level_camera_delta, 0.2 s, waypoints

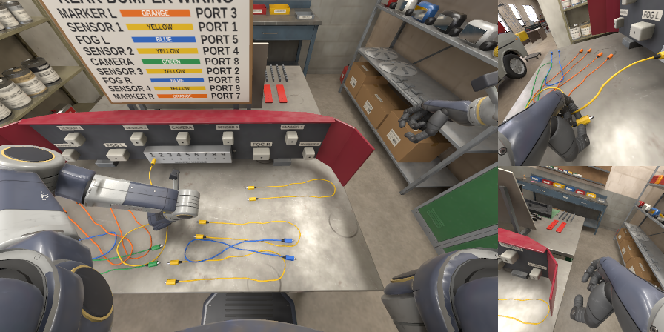R 436 335 380, -37 93 6, 16 0 99, 14, tips 17 26 106, 17 68 107, 6 43 74, -10 41 65, -21 40 59. L -304 622 262, -11 93 35, 96 0 28, 1, tips 18 -35 105, 18 -58 107, 6 -43 67, -10 -40 60, -21 -40 54. Base. Head 0 52. Camera 1435, 0 79 61, 100 0 0

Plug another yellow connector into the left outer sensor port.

R500500500500500500501t500500500i500500500m500501499r500500499l500500499 L500464499500500500499t501491496i502511495m500500497r500500497l500500499 B500500500 E499500
